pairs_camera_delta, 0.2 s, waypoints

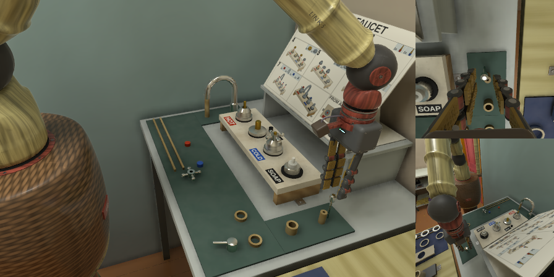R 290 105 736, 0 83 55, 33 52 -79, 28. Camera 599, -1 -84 -55

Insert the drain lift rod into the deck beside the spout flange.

position x=-1 y=+11 z=+7
